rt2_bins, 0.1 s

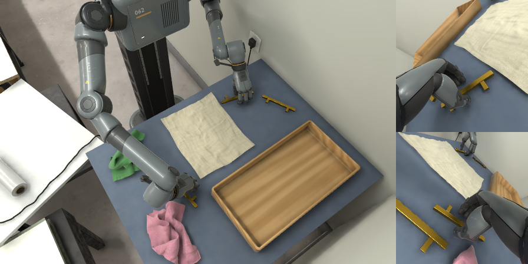R 611 -215 817, 0 0 -100, -17 99 0, 34, tips 16 22 123, 26 72 125, 6 72 125, -15 72 121. L 373 227 816, 0 0 -100, -98 21 0, 34, tips 17 -21 123, 26 -72 124, 6 -72 125, -15 -72 121. Base. Camera 984 -365 1938, -43 26 -87, 54 84 -1

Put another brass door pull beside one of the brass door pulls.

0 128 128 128 128 128 128 188 128 128 128 128 128 128 128 128 128 128 128 128 128 128 128 128 128 128 186 128 128 128 128 128 128 128 128 128 128 128 128 128 128 128
